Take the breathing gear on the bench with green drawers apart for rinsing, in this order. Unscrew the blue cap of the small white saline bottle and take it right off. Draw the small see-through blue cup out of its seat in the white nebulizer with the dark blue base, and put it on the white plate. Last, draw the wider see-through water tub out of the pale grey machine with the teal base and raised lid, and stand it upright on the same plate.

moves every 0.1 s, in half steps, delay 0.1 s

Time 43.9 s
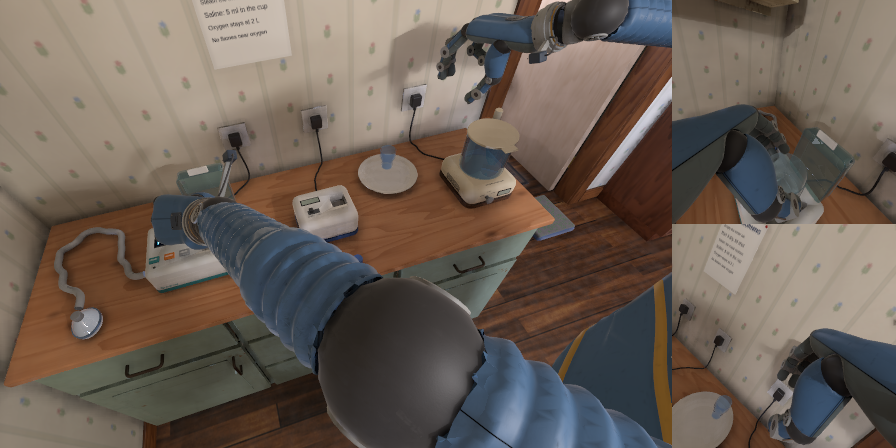C551 R576615459479594528446465577068t526528698i542621700m511622700r482565606e716584433 L412654385499577564600500502081t526478698i542371700m511371700r481432590e512559264

Le495514493
L508490497502500500500e493524497
L508496497e494526499
Le494526499
hold
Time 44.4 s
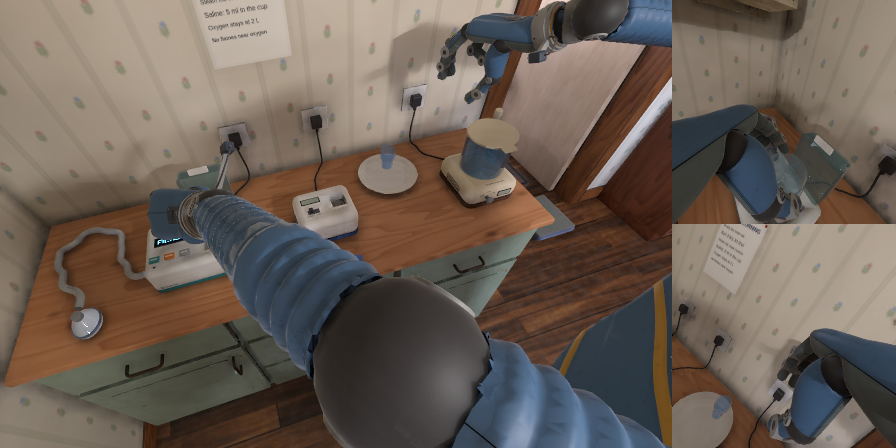C551 R575615459479594528446465577068t526528698i542621700m511622700r482565606e716584433 L413651385499577564600500502081t526478698i542371700m511371700r481432590e512557262

hold
hold
L529488501
L554480507
L590470518
L615462524498500502500
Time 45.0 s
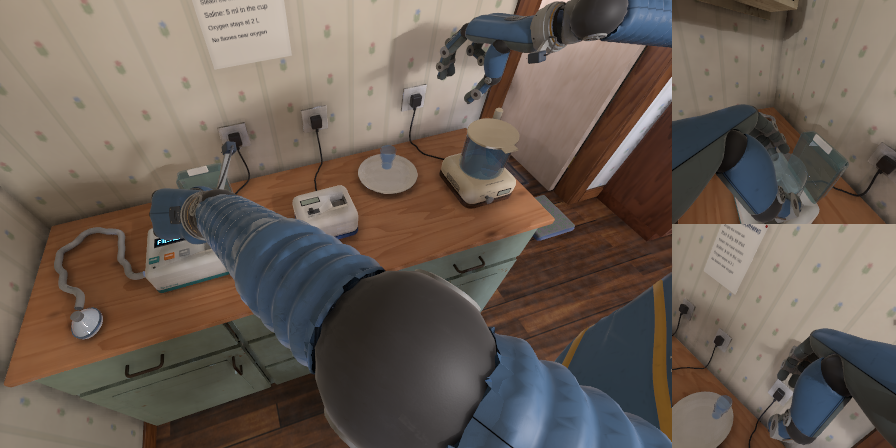C551 R575615459479594528446465577068t526528698i542621700m511622700r482565606e716584433 L415650385499576565600499502081t526478698i542371700m511371700r481432590e513554263

L624462524e614420587
L621466521e598436567
R501496496 L617476523496502503500e550452520
L622486529498506500500e499466480
L626492538500512500500e472482464
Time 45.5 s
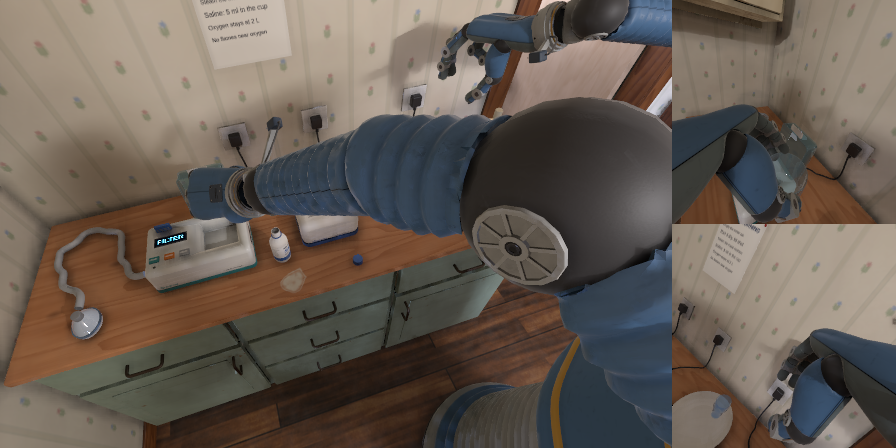C551 R576615460479594527446466577068t526528698i542621700m511622700r482565606e715583433 L436643392498577564600501502080t526478698i542371700m511371700r481432590e534536279

L630498552500516498500e465506469
L630504564499522496500e460530480
R504496499 L627510572499524496500e473540498
R502496500 L624510575501524496500e477548506
L621510573502524498500e491548520
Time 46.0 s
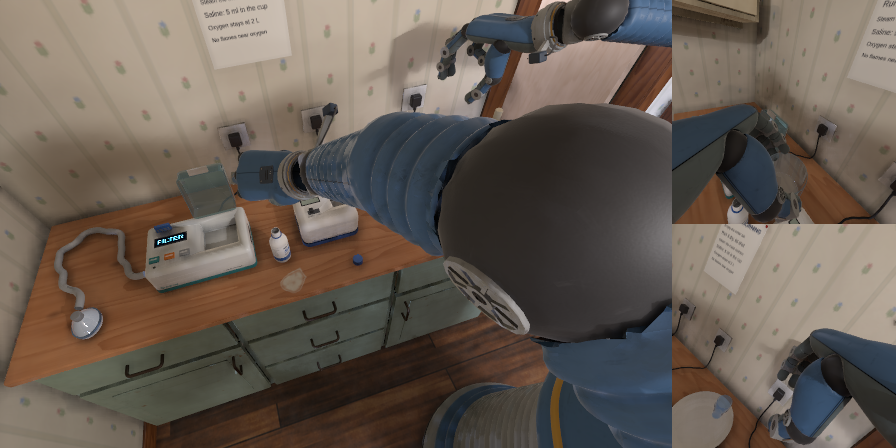C551 R576615459479594528446465577068t526528698i542621700m511622700r482565606e716584433 L461642404503577563600502493080t526478698i542371700m511371700r481432590e529534272

L621510573504524497500e496550525
L619510574504524497500e499556529
R501496496 L619512574504524497500e490568526
L618510576502522498500e497572533
L619510574502522500500e500576535
